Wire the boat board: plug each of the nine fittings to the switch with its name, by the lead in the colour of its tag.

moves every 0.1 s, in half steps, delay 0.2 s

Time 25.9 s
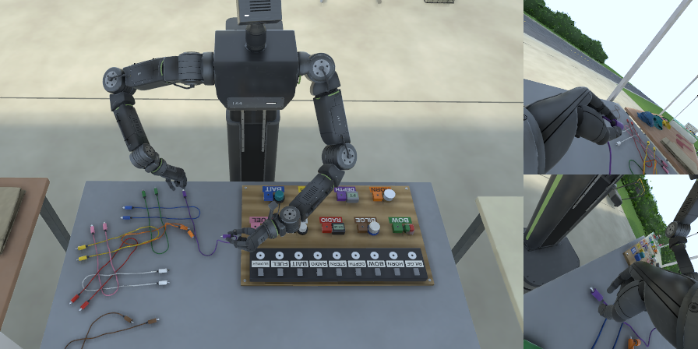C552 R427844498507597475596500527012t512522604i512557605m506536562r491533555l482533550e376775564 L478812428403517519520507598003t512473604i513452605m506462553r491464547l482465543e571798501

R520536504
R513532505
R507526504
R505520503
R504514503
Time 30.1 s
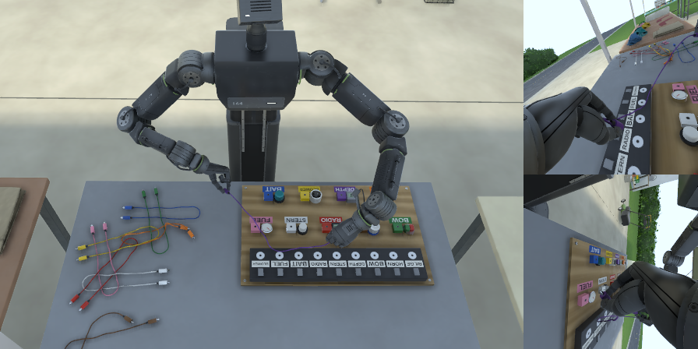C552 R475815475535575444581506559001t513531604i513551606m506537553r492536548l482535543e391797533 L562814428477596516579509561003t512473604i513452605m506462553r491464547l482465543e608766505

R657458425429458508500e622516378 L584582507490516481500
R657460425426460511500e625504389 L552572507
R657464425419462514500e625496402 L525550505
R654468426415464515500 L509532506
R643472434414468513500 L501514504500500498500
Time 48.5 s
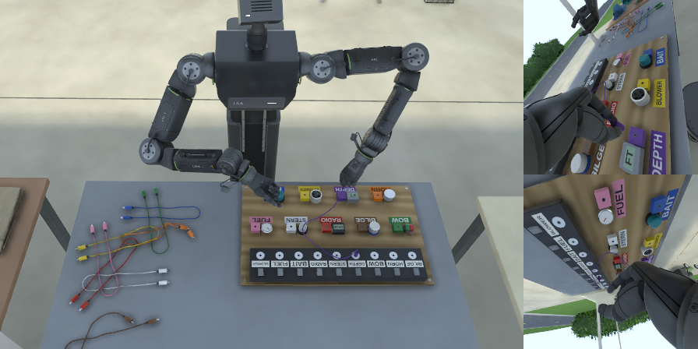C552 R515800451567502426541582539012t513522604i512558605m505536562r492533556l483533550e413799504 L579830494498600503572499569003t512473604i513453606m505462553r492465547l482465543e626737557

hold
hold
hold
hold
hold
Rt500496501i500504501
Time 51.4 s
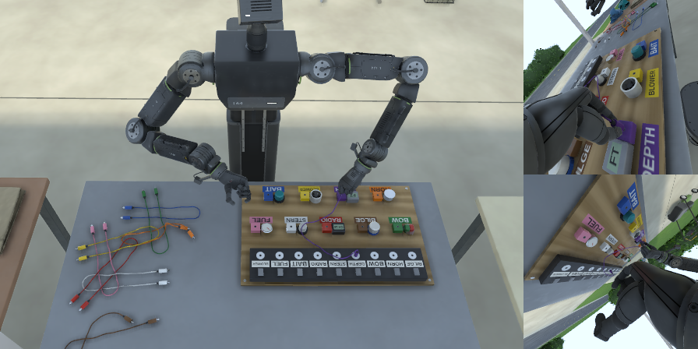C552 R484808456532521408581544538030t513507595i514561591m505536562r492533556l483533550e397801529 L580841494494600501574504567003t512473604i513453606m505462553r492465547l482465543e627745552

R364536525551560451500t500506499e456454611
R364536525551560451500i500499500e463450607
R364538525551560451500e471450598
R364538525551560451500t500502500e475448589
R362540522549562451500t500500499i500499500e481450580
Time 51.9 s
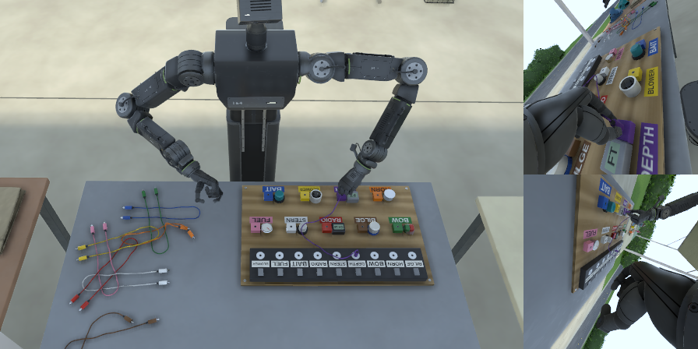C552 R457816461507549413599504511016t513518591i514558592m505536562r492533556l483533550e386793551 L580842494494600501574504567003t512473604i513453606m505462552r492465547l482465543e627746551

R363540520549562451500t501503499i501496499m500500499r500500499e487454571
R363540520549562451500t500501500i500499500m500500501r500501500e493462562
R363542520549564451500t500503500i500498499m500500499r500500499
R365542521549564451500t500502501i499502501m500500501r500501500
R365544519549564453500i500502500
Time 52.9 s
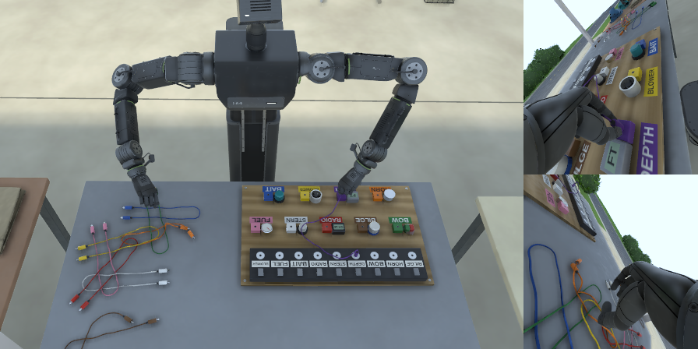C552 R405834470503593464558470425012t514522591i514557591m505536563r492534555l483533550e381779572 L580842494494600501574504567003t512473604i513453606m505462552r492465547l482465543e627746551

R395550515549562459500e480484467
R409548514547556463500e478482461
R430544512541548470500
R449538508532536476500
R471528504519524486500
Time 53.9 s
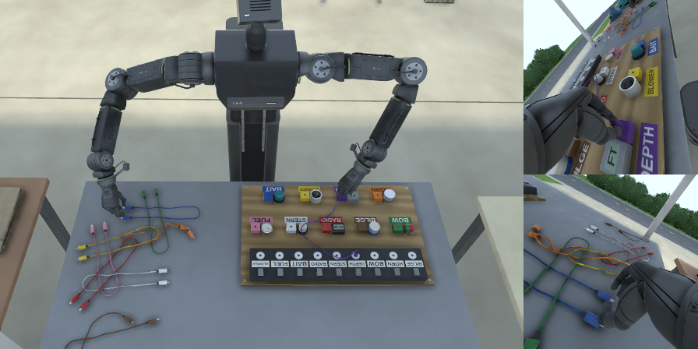C552 R380848475530596500502499400012t514522591i514557591m505536563r492533555l483533550e378777564 L580842494494600501574504567003t512473604i513453606m505462552r492465547l482465543e627746551

hold
hold
hold
R504498499
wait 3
R502500500
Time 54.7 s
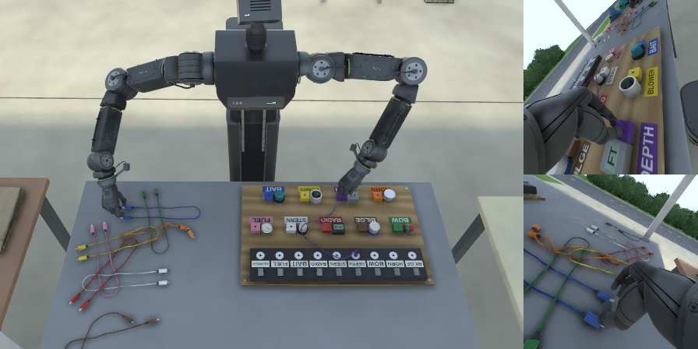C552 R380848474529596500502499400012t514522591i514557591m505536563r492533555l483533550e378777564 L580842494494600501574504567003t512473604i513453606m505462552r492465547l482465543e627746551

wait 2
R502508492506498499500 L500510500
R501516484510496500500 L500514500
R502524480512496501500 L500518500
R500530480 L500518502
R501532486
R502530490502498500500
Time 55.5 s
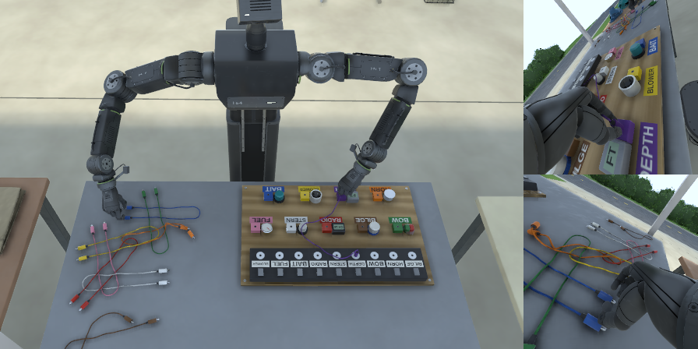C552 R380851473529595504503504400012t514522591i514557591m505536563r492533555l483533550e377777560 L580843494494600501574504567003t512473604i513453606m505462552r492465547l482465543e627746550

R501526494 L500512502
R502520498
R502514498 L500512502
R502508500
hold
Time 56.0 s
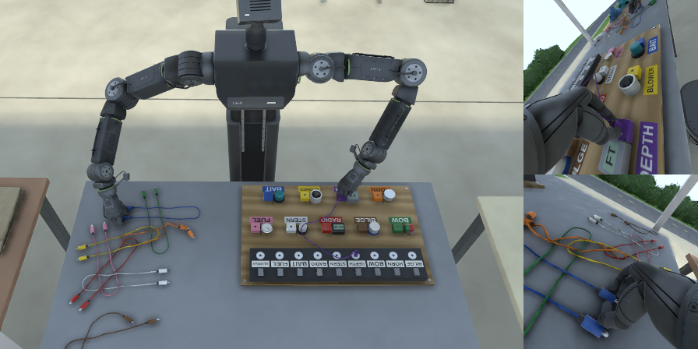C552 R380856471529595507504506400012t514522591i514557591m505536563r492533555l483533550e378781556 L580844494494600501574504567003t512473604i513454606m505462552r492465547l482465543e627747550

hold
Rt500499500
Ri499500502
R502504502
Ri499501502
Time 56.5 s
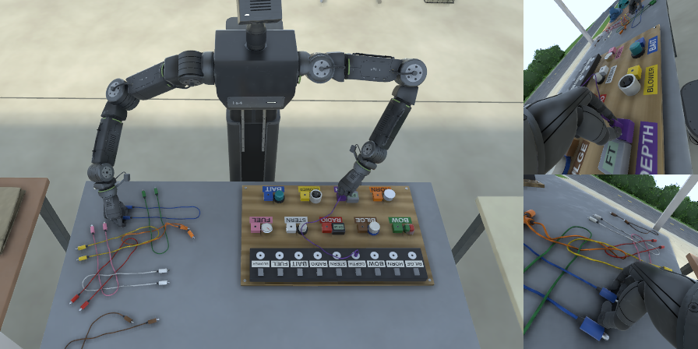C552 R380857471529595506504505400012t514522591i515557591m505536563r492533555l483533550e379782556 L580844494494600501574504567003t512473604i513453606m505462552r492465547l482465543e627747550

hold
hold
hold
L499514504t502483495i503517493r500499500
L499516504t502483494i503518492
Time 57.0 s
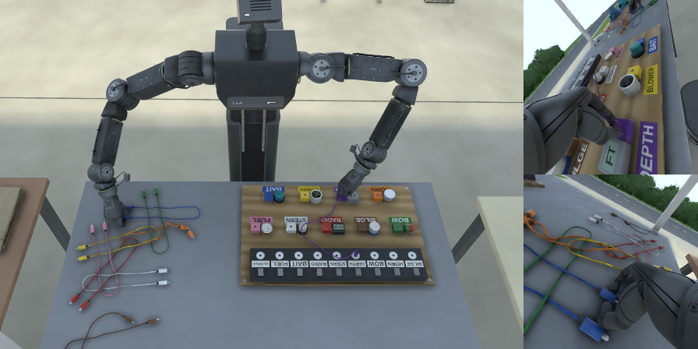C552 R380857471529595506504505400013t514521591i514557591m505536563r492533555l483533550e379782556 L580844494494600501574504567003t512473604i513453606m505462552r492465547l482465543e627747550

Ri499502502
Lt502483494
hold
hold
L497502504t502485495i500517492
Ri499502503 L497492504t502485496i500516493
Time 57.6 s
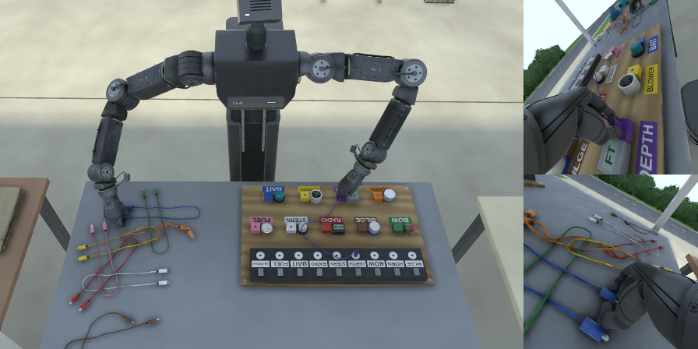C552 R380857471529595506504505400013t514521591i514557591m505536563r492533555l483533550e379782556 L580844494494600501574504568002t512472604i517453606m505462552r492464547l482465543e627747550

L497492504t502486496
R500506502 Li500516494
Lt502487496i499515494
Ri499504502 L498496502
Lt502489497i502514495
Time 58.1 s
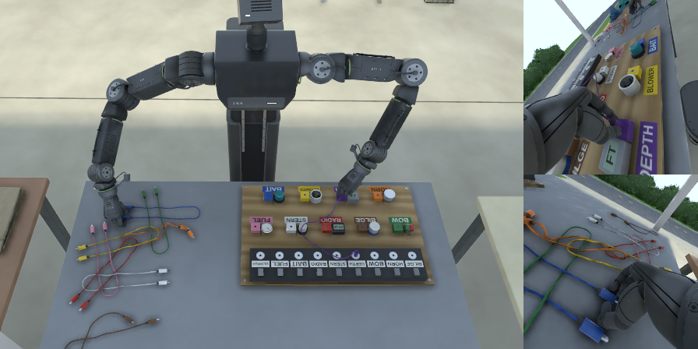C552 R380857470529595506504505400012t514521591i514556591m505536563r492533555l483533550e379782556 L580843494494600501574504567002t512472604i514452606m505462552r492464547l482465543e627746551

Lt503487496i503515494
Rt501503500i500499502
Rt501505500i501496501 Lt502491497i502509496m500500502r500500501l500500501
Lt501500499i499498499m500501506r500503503l501501505
R501506504t500504500i500495500 Lt501506500i498490499m500501509r500502505l500501504
Ri500496501 Lt501507500i498489499l500501506
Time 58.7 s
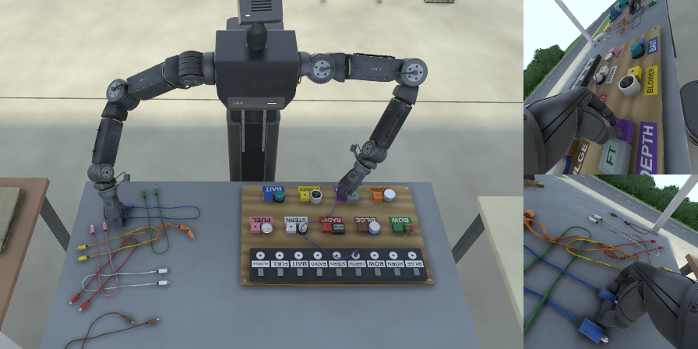C552 R380857470529596506504505400008t515524591i515554591m505536563r492533555l483533550e379782556 L580843494494600501574504567003t512473604i514452606m505462553r492464548l482465543e627746551

Ri500496501 Lt501507501i499489500r500500503
Rt500502500i500496501 Lt500504500i499495500m500500502l501501502
Rt500499499i500499500 Lt500501500i500499500r500500502
Rt500502498i500497498m500500498r500501498l500500499 Li500501500l501500500
Rt501505497i501495497m500500497r500500497l500500498 Lr500500502
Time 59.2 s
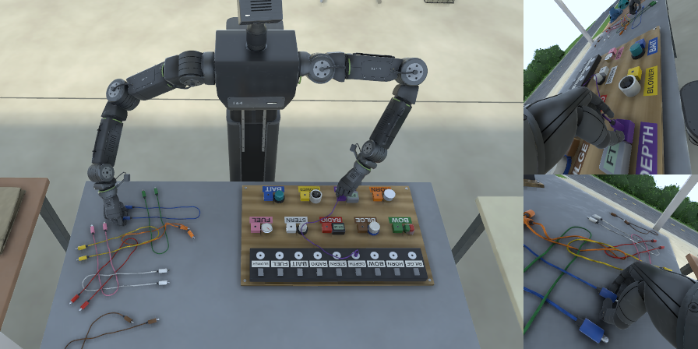C552 R380857470529595506504505400003t515527591i515549592m505536563r492533555l483533550e379782555 L580843494494600501574504567016t513481605i512440605m505463562r492466553l482467550e627746551

R499502504i501496498
R501492504t501506498i501495499m500500497r500500498l500500498
R507476508m500500497r500500498l500500498
R512448511498500500500t500505499r500500498
R519418514494500499500t500503499i500497499m500500497r500500498l500500498
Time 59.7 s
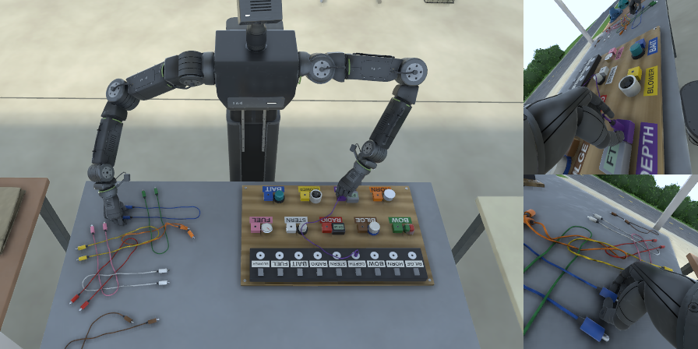C552 R380857471529595507504506400002t515528590i516548591m505536559r492534552l482533547e379782556 L580843494494600501574504567015t513480604i513441605m505463562r492466555l483467550e627746551

R529388516480498496500t500502499i500498499r500501498
R533366519463494492500i500497499l500501499
R532350523447494489500t501504499i501496498m500501499l500501499
R528338524433492488500m500501499r499501499l500501499e568542612
R523334525423494486500t501505498i501495497m500501498r499501498l500501499e587564600
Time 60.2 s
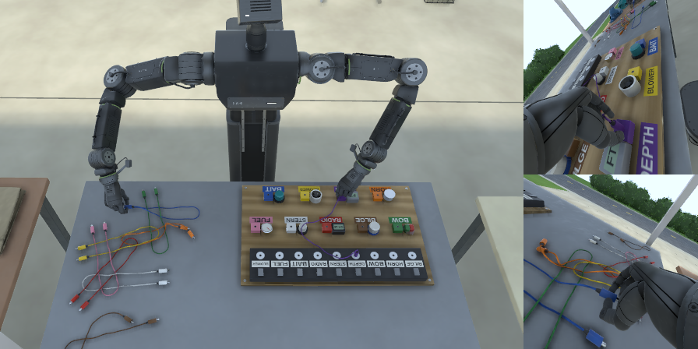C552 R385839473531595496506494400003t515527590i515549591m505536555r492534550l482534545e377775565 L579843494494600501574504567015t513480604i513441605m505463562r492466555l483467550e627746551

R522334523417494485500t501506498i501494497l500501498
R521334519416496482500
R519336514414496480500t501507497i501493497m500500499r500501499
R518336512417496478500e586592491
R516338510421496479500e571582472
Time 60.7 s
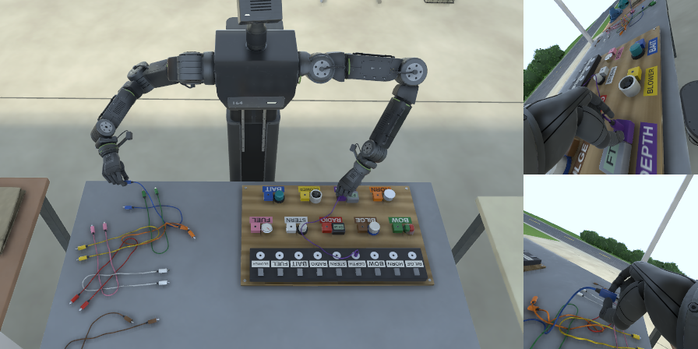C552 R390806475541578452506446416003t515528590i516548591m505538553r491535548l482535543e392786583 L580843494494600501574504567015t513480604i513441605m505463562r492466555l483467550e627746551

R515336507427498479500e552568458
R513336505431498479500e536558446
R512336502437498481500e517546438
R510336500444496482500e499532434
R509340498452496484500e483516437
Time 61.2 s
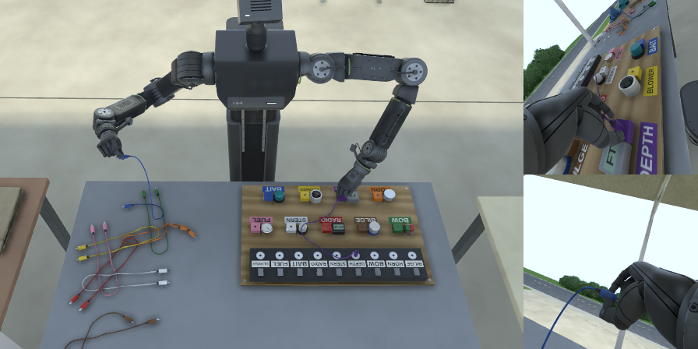C552 R394773475550540423497412452002t515528590i515548591m505538553r491536547l482535543e405801579 L580843494494600501574504567015t513480604i513441605m505463562r492466555l483467550e627746551

R507346497462498486500e467500442
R507356497472498488500e453484453
R504368499e441466467
R504380499e435452478
R504388499495500497500e433444486
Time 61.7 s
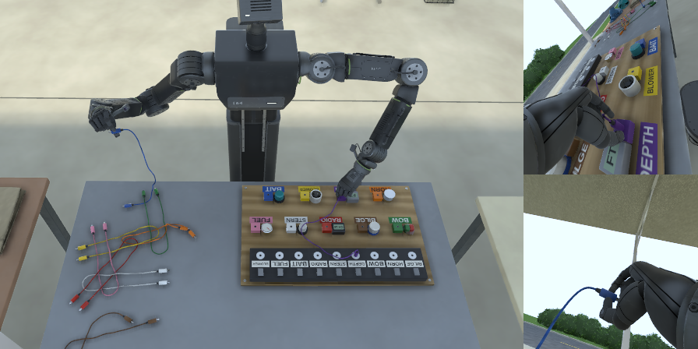C552 R395745474554515417490403476002t515528590i515548591m505538553r491536547l482535543e401803568 L580843494494600501574504567015t513480604i513441605m505463562r492466555l483467550e627746551

R505396497e435438488
R505400497e437432491
R503400496e439428491
R502400498e443424490
R502400498e447422489
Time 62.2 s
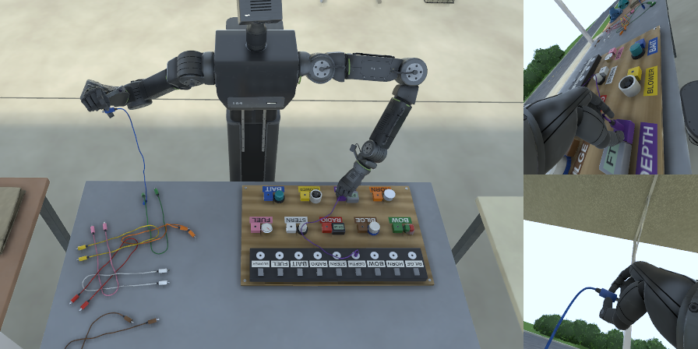C552 R396721473555511417488403479002t515528590i515548591m505538553r491536547l482535543e387791565 L580843494494600501574504567015t513480604i513441605m505463562r492466555l483467550e627746551

R502402498e451420488
R501406496e456422485
R501414496e464430488
R502428498498500500500e472440488
R502446500e481454492
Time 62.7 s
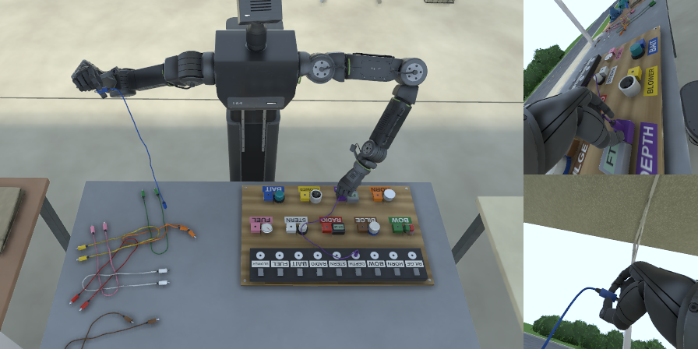C552 R396702473555511417488403479002t515528590i515548591m505538553r491536547l482535543e377776563 L580843494494600501574504567015t513480604i513441605m505463562r492466555l483467550e627746551

R502464500
R500480500
R500488502
Rt500506498i501493496
R500498502
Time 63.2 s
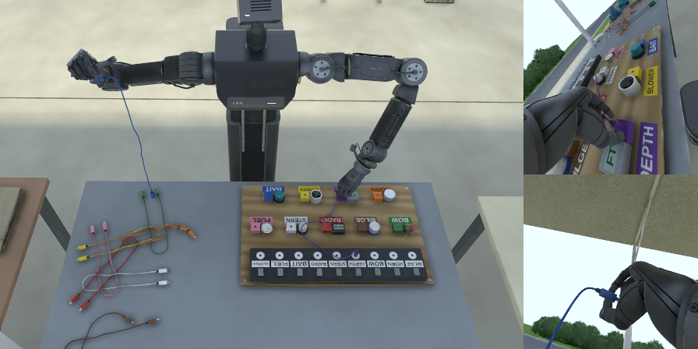C552 R396693472555510417488403480002t515528590i515548591m505538553r491536547l482535543e373767561 L580843494494600501574504567015t513480604i513441605m505463562r492466555l483467550e627746551

hold
hold
hold
hold
R499500504 L502500500
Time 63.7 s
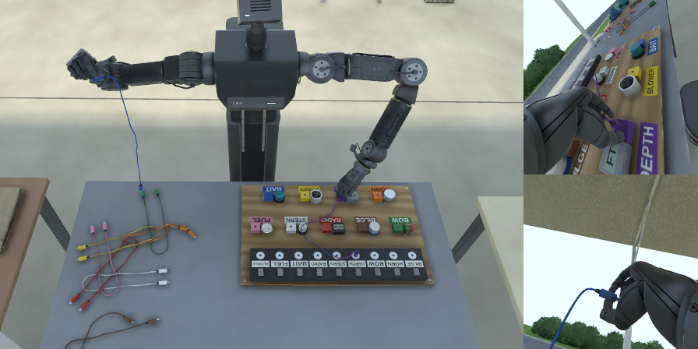C552 R396693472555510417488403480003t514527590i515548591m505538553r491536547l482535543e373767561 L580843494494600501574504567015t513480604i513441605m505463562r492466555l483467550e627746551

hold
hold
hold
hold
hold
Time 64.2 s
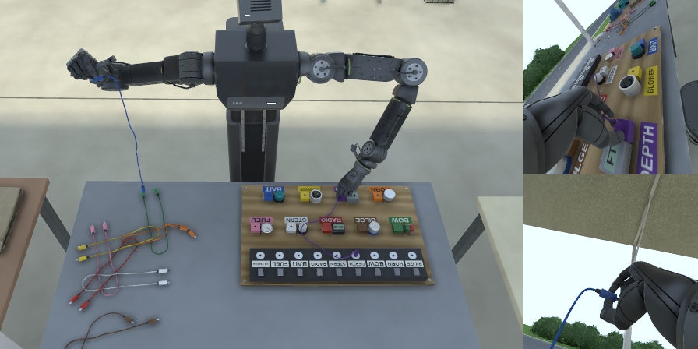C552 R396693472555510417488403480003t514527590i515548591m505538553r491536547l482535543e373767561 L580843494494600501574504567015t513480604i513441605m505463562r492466555l483467550e627746551

hold
hold
hold
hold
hold
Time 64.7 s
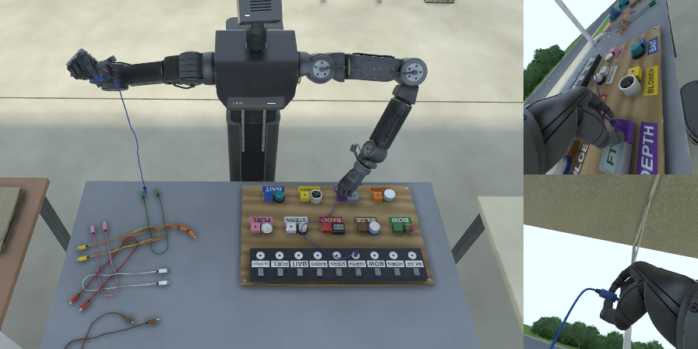C552 R396693472555510417488403480003t514527590i515548591m505538553r491536547l482535543e373767561 L580843494494600501574504567015t513480604i513441605m505463562r492466555l483467550e627746551

hold
hold
hold
hold
hold
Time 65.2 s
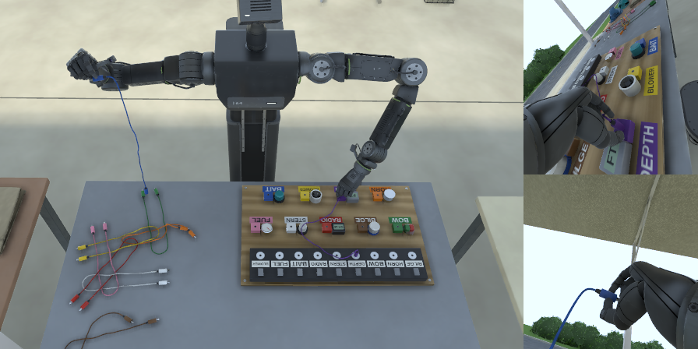C552 R396693472555510417488403480003t514527590i515548591m505538553r491536547l482535543e373767561 L580843494494600501574504567015t513480604i513441605m505463562r492466555l483467550e627746551

Rt502506498
hold
hold
hold
hold
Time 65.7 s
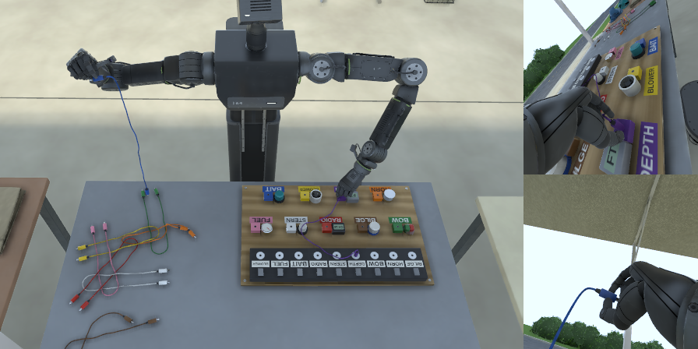C552 R396693472555510417488403480003t515527591i515548591m505538553r491536547l482535543e373767561 L580843494494600501574504567015t513480604i513441605m505463562r492466555l483467550e627746551

hold
hold
hold
R512500490
R523500476
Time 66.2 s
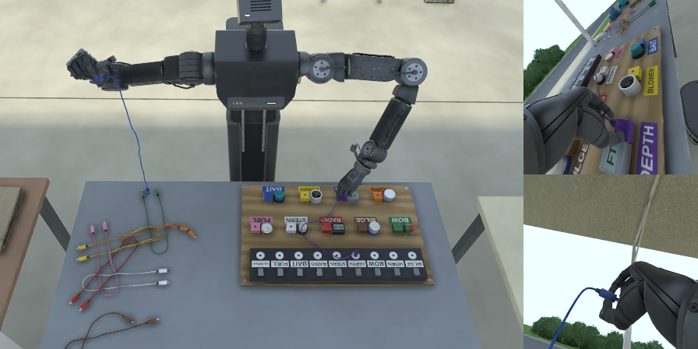C552 R396693472555510417488403480003t515527591i515548591m505538553r491536547l482535543e373767561 L580843494494600501574504567015t513480604i513441605m505463562r492466555l483467550e627746551

R537500461
R547502451
R555504442t501504499i501495497
R560508437t501503499i501497498m500500501l500500501
R563512432m500500502r500499501
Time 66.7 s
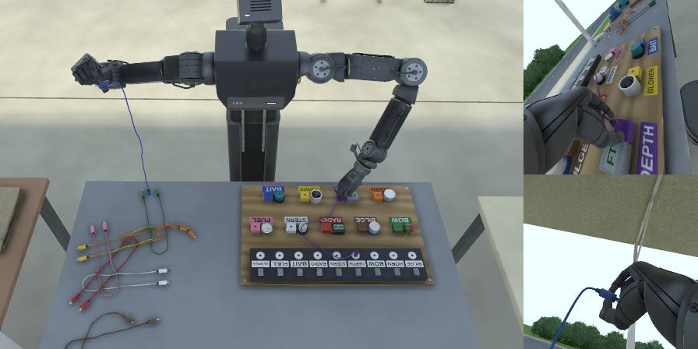C552 R402693466555510417488403480003t515527591i515548591m505538553r491536547l482535543e371763559 L580843494494600501574504567015t513480604i513441605m505463562r492466555l483467550e627746551

R568518430r500499502l501499502
R571524427m500500502e486434460
R571532427e491446445
R566538428e495458438
R564546430e500466433 L500498502
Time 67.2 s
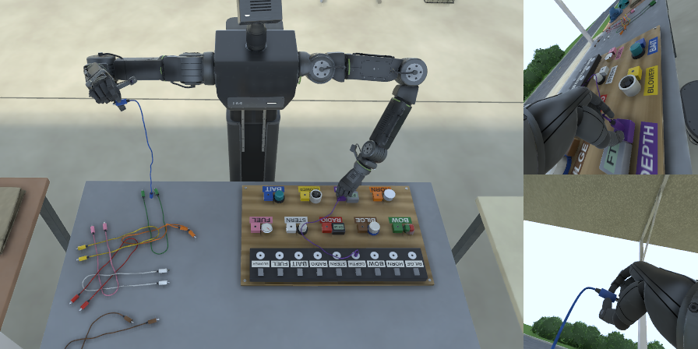C552 R415696452555510417488403480003t515527591i516548591m505538555r491535549l482534545e368751553 L580843494494600501574504567015t513480604i513441605m505463562r492466555l483467550e627746551

R561560433e501472439 L499488504
R558576439 L497474505
R553600450 L489450504
R551620464502498498500e505482456 L475430503502502500500
R542628484516492493500 L456412495515512505500
